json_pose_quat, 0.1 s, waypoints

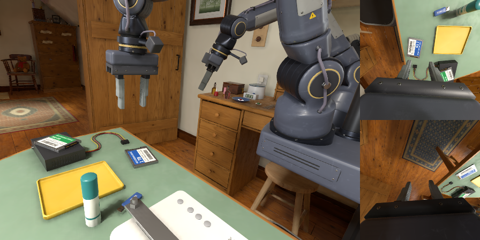R 394 215 185, 28 23 -93, -65 76 0, 46. L 309 537 171, 7 0 -100, 2 100 0, 46. Camera -132 727 294, 74 -58 -33, -60 -80 7
{"right": {"position": [0.394, 0.215, 0.185], "rotation": [0.175, -0.338, 0.923, 0.063], "gripper": 0.046}, "left": {"position": [0.309, 0.537, 0.171], "rotation": [0.036, 0.008, 0.999, 0.001], "gripper": 0.046}}

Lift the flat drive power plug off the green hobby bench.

{"right": {"position": [0.359, 0.327, 0.149], "rotation": [0.258, -0.536, 0.783, 0.181]}, "left": {"position": [0.386, 0.521, 0.114], "rotation": [0.065, 0.018, 0.998, -0.002]}}
